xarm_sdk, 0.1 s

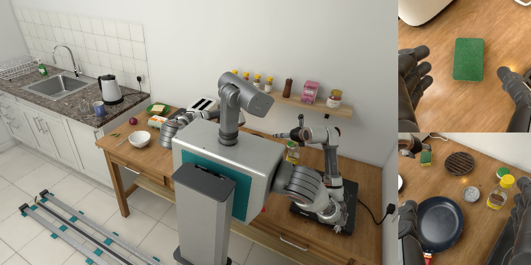R 557 -115 1187, 63 52 -57, 63 -77 0, 126, tips 0 -75 145, 23 74 147, 0 74 147, -23 74 147. L 722 324 959, 40 52 -76, 70 -71 -12, 89, tips 0 54 145, 23 -53 147, 0 -53 147, -23 -53 147. Base. Camera -600 -293 1948, 69 44 -57, 53 -85 -1
right.set_servo_cartesian([556.8, -114.7, 1187.1, 180.0, -54.9, 39.2])
right.set_gripper_position(850)
right.move_thumb(0.0, -75.3, 145.1)
right.move_index(23.0, 73.7, 146.7)
right.move_middle(0.0, 73.7, 146.7)
right.move_ring(-23.0, 73.7, 146.7)
left.set_servo_cartesian([721.7, 323.9, 959.2, -171.0, -39.9, 38.8])
left.set_gripper_position(602)
left.move_thumb(0.0, 54.3, 145.2)
left.move_index(23.0, -52.8, 146.8)
left.move_middle(0.0, -52.8, 146.8)
left.move_ring(-23.0, -52.8, 146.8)
base.move(0.0, 0.0, 0.0)

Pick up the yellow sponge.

right.set_servo_cartesian([557.2, -114.7, 1187.1, 180.0, -54.9, 39.2])
right.move_index(23.0, 73.6, 146.8)
right.move_middle(0.0, 73.6, 146.8)
right.move_ring(-23.0, 73.6, 146.8)
left.set_servo_cartesian([738.7, 338.1, 927.1, -170.3, -39.4, 37.9])
left.set_gripper_position(572)
left.move_thumb(0.0, 52.3, 145.2)
left.move_index(23.0, -50.7, 146.8)
left.move_middle(0.0, -50.7, 146.8)
left.move_ring(-23.0, -50.7, 146.8)
base.move(0.0, 0.1, 0.0)
